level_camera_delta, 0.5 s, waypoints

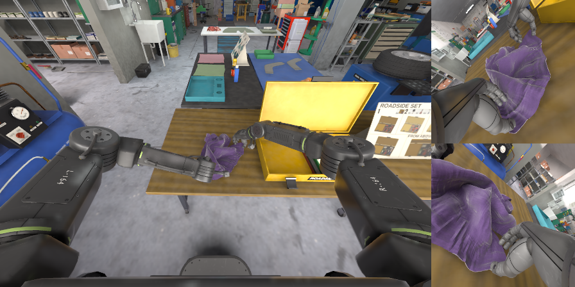R 131 584 523, 8 99 11, -79 0 61, 34, tips 13 16 104, 18 63 106, 3 63 105, -10 64 102, -23 65 92. L -34 584 350, -1 100 0, 7 0 -100, 34, tips 12 -16 104, 18 -62 105, 4 -62 105, -11 -63 102, -23 -65 92. Base. Head 0 48. Camera 1421, 0 74 67, 100 0 0

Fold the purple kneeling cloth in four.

R500525500500500500499t500500500i500500500m500500500r500500500l500500500 L500525500500500500501t500500500i500500500m500500500r500500500l500500500
